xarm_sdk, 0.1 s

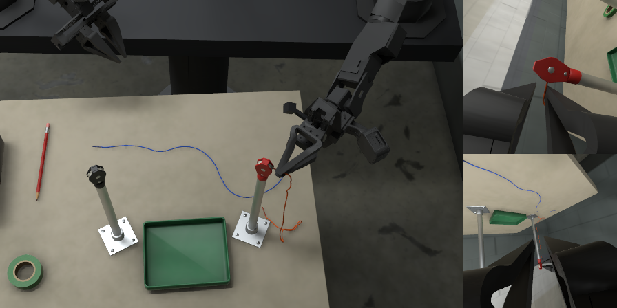R 327 -143 184, 56 68 -48, -79 61 -5, 14. L 617 144 295, 79 -61 -10, -11 3 -99, 12. Camera 1031 22 1178, -45 4 -89, 1 100 4
right.set_servo_cartesian([327.3, -143.5, 183.5, -173.7, 61.4, -122.3])
right.set_gripper_position(176)
left.set_servo_cartesian([616.8, 144.4, 294.5, -95.9, -2.4, -127.5])
left.set_gripper_position(158)

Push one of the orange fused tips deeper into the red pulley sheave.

right.set_servo_cartesian([327.3, -143.5, 183.6, -173.8, 61.3, -122.4])
left.set_servo_cartesian([616.7, 144.4, 294.3, -95.9, -2.4, -127.6])
left.set_gripper_position(155)
